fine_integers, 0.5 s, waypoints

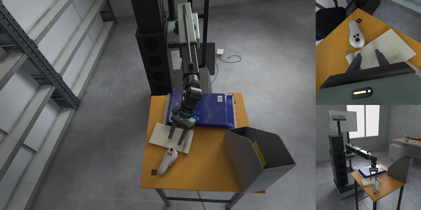R -10 -844 28, -37 -49 -79, -80 60 0, 50. Camera 70 -1276 900, -17 59 -79, 99 8 -15
-957,-84391,2821,11291,-22609,3831,5001

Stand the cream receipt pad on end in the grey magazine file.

-570,-83762,2221,11464,-22925,3622,5001
